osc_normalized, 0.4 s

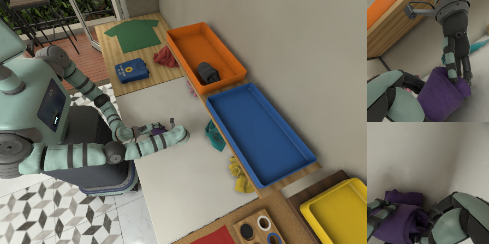R 526 -47 817, -81 24 -53, 57 16 -81, 8, tips 13 27 105, 18 48 105, 4 48 106. L 489 -4 810, 54 8 -84, -72 -47 -51, 57, tips 13 -5 105, 18 -74 105, 3 -75 105. Base. Camera 586 -464 1696, 6 50 -86, 100 -10 1

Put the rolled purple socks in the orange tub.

[0.000, 0.000, 0.000, 0.000, 0.000, 0.000, 0.85, 0.000, 0.000, 0.000, 0.000, 0.000, 0.000, 0.000, 0.000, 0.000, 0.002, 0.003, -0.010, 0.000, 0.000, 0.000, -0.12, 0.001, -0.047, 0.001, 0.001, 0.036, -0.001, 0.000, 0.047, 0.001, 0.000, 0.000, 0.000]
